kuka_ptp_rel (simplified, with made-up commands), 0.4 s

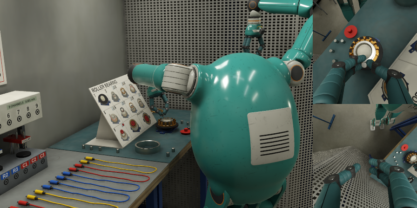R joints 1 135 36 106 138 -94 -49, 324 -297 365, 1 -1 -100, 6 100 -1, 19, tips 0 -19 145, 12 17 146, -12 17 146. L joints 93 32 -76 48 -67 103 118, 509 112 85, -46 -13 -88, 9 98 -19, 3, tips 0 12 145, 12 -5 145, -12 -12 147. Torso joints 476. Base. Camera -1209 794 577, 91 -34 -24, -36 -93 -3

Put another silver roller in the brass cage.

R: GRIP(19.3)
L: PTP_REL {A1 -0.51, A2 -1.25, A3 -0.60, A4 -1.42, A5 -0.89, A6 -0.88, A7 -0.73}
L: GRIP(0.0)
L: SET_thumb({thumb_x 0.0, thumb_y 1.4, thumb_z 0.7})
L: SET_middle({middle_x 0.0, middle_y 1.8, middle_z -0.6})
